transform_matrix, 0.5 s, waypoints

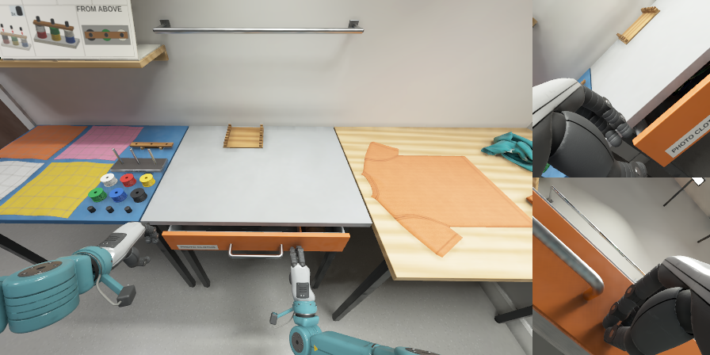R 475 -89 669, 96 0 -28, 28 0 96, 0, tips 14 40 123, 22 49 124, 4 49 125. L 409 285 816, 21 0 -98, -98 1 -21, 30, tips 15 -25 124, 21 -69 125, 4 -70 125. Base. Head 0 45. Camera 179 0 1293, 71 0 -71, 0 -100 0
right matrix: 0.002 0.276 0.961 0.475 1.000 0.002 -0.002 -0.089 -0.003 0.961 -0.276 0.669; gripper: 0.000; thumb: 0.014 0.040 0.123; index: 0.022 0.049 0.124; middle: 0.004 0.049 0.125
left matrix: -0.009 -0.978 0.210 0.409 -1.000 0.009 -0.001 0.285 -0.001 -0.210 -0.978 0.816; gripper: 0.030; thumb: 0.015 -0.025 0.124; index: 0.021 -0.069 0.125; middle: 0.004 -0.070 0.125
base: 0.000 0.000 0.000
head: 0.001 0.785

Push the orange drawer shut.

right matrix: 0.002 0.278 0.961 0.491 1.000 0.001 -0.002 -0.089 -0.002 0.961 -0.278 0.669; thumb: 0.014 0.042 0.123; index: 0.022 0.050 0.125
left thumb: 0.015 -0.024 0.124
head: 0.003 0.784
